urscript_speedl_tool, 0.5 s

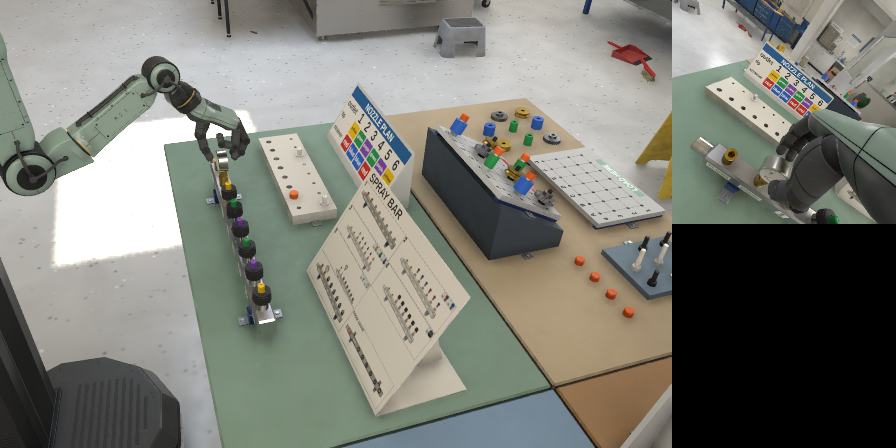R -262 809 1326, -1 100 -1, 94 1 33, 42, tips 19 25 148, 31 86 150, 9 86 150, -13 50 76. Base. Camera 977, 2 61 79, 100 -3 0

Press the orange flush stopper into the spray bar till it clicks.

speedl(in_tool([-0.017, 0.075, -0.082, 0.01, 0.00, 0.02]), a=5)
rq_move(185)
set_thumb([0.001, 0.007, 0.001])
set_index([-0.001, -0.007, 0.001])
set_middle([-0.001, -0.007, 0.001])
set_ring([0.000, -0.002, 0.004])
set_base([0.000, 0.000, 0.000])
